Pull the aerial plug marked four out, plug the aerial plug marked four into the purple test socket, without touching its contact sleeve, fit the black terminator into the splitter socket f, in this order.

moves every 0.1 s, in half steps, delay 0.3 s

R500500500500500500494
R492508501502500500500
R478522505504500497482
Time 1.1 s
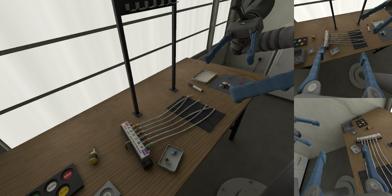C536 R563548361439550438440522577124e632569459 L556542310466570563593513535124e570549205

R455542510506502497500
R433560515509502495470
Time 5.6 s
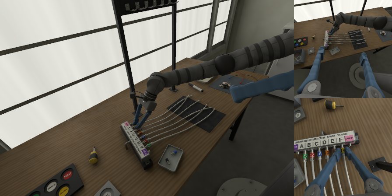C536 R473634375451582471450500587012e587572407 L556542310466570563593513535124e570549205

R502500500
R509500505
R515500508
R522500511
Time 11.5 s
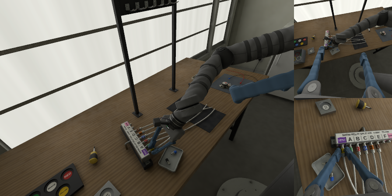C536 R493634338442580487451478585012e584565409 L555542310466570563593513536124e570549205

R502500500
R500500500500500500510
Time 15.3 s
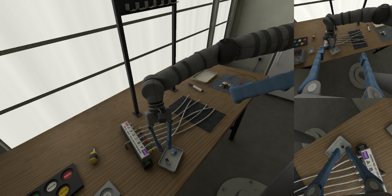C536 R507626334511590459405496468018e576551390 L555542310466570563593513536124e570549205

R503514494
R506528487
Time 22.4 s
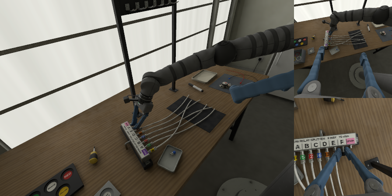C536 R471633374459590486447489584010e578555397 L556542310466570563593513536124e570549205

R507502505500502500500
R515504510
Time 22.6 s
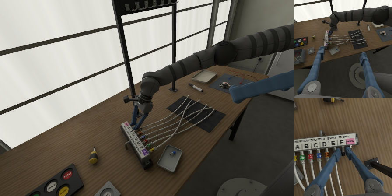C536 R471633374459590486447489584015e578555397 L555542310466570563593513536124e570549205

R524510515500504500500
R530512516498504500500
R530512516
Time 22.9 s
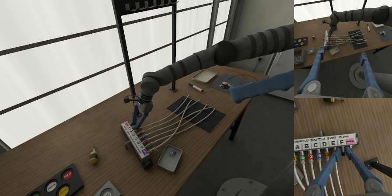C536 R471633374459590486447489584015e578555398 L556542310466570563593513536124e570549205

R528510514498502498500
R519508508
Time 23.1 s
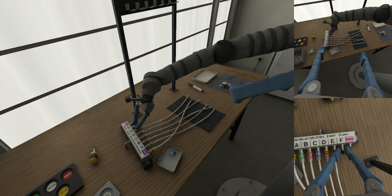C536 R473633376458590487448488585015e579554402 L556542310466570563593513535124e570549205

hold
hold
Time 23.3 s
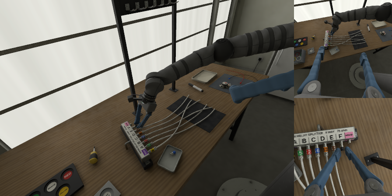C536 R476634377458590487450489586015e581554408 L555542310466570563593513535124e570549205

R502502500500500500485
hold
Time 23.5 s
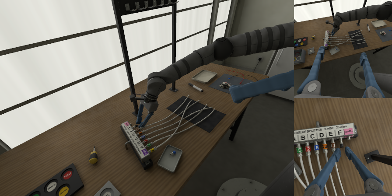C536 R478635378458590487450489586015e582554411 L555542310466570563593513535124e570549205

hold
R500502498
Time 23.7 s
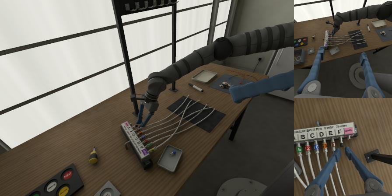C536 R478635378458590487450489586015e582554411 L555542310466570563593513535124e570549205

hold
hold
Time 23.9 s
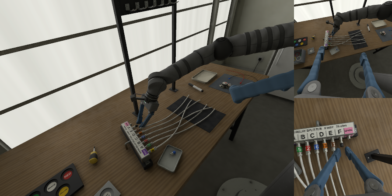C536 R478635378458590487450489586015e582554412 L556542310466570563593513535124e570549205

hold
R498500500
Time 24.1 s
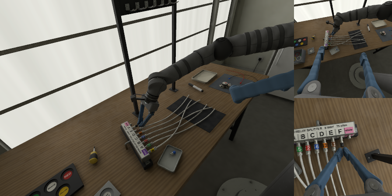C536 R478635378458590487450489586000e582555411 L556542310466570563593513535124e570549205

R494500497
R491498495
R491498493
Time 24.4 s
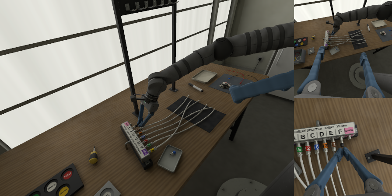C536 R478635378458590487450489586000e582555411 L556542310466570563593513535124e570549205

R491496491500500500500
R489496489
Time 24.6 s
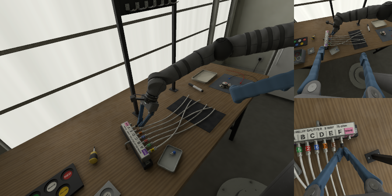C536 R478635378458590487450489586000e582555411 L556542310466570563593513535124e570549205

R489496489
hold
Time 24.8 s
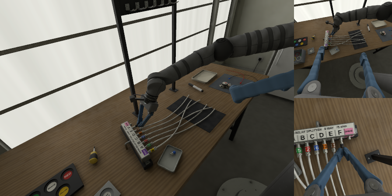C536 R477636378459590487450490586000e581555410 L556542310466570563593513535124e570549205

hold
hold
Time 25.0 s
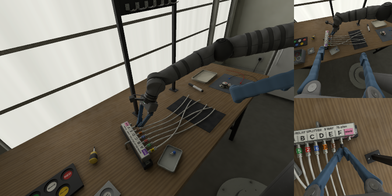C536 R477635378459590487450490586000e581555409 L556542310466570563593513535124e570549205

R490494489
R488494487
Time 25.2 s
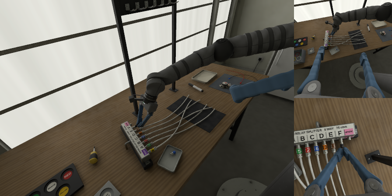C536 R477636378459591487450490586000e581555408 L556542310466570563593513535124e570549205

R486492486
R482492484
R480492483
R480492483
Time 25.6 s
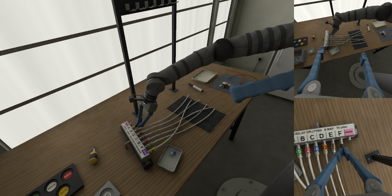C536 R477635378460591488451490586000e581555408 L556542310466570563593513535124e570549205

R482492484
hold
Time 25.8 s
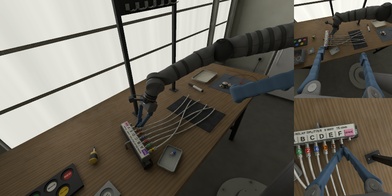C536 R477635377460591488451490586000e580555407 L556542310466570563593513535124e570549205

hold
hold
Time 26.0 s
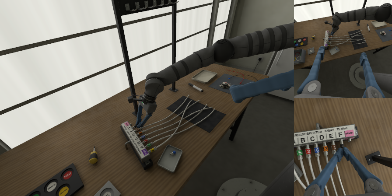C536 R476636377460591488451490586000e580555405 L556542310466570563593513535124e570549205

R487494490
R491494495
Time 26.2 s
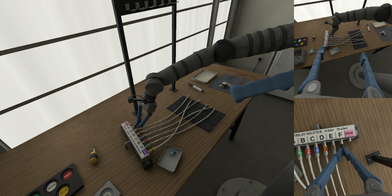C536 R476636377460591488451490586000e580555405 L556542310466570563593513535124e570549205

R496496501
R498498502500498502510
R498498502
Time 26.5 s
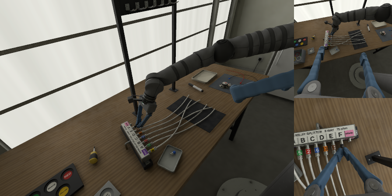C536 R476636377460591488451490586000e580555405 L556542310466570563593513535124e570549205

L500500500
hold
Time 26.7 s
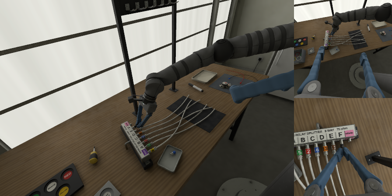C536 R476636377459590487450490586000e580555406 L556542310466570563592513536124e570549205

hold
hold
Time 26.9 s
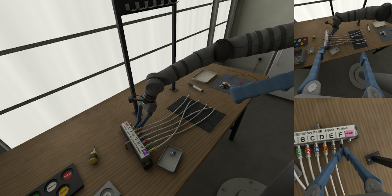C536 R476635377459590487450489586000e580555407 L556542310466570563593513536124e570549205

L500500500
R493496493
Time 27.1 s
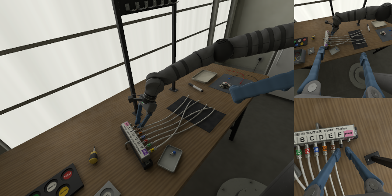C536 R476635378459590487450489586016e580555407 L556542310466570563593513535124e570549205

R484492488
R478490485
R476492483
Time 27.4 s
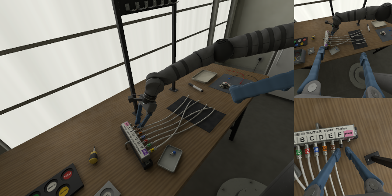C536 R476635378459590487450489586016e580555407 L556542310466570563593513535124e570549205

R476494485
R478496485500502502496
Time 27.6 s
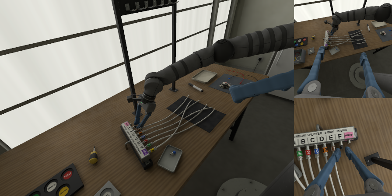C536 R474635377459590487450489586016e580555405 L556542310466570563593513535124e570549205

R484498488
R490500489500500502484
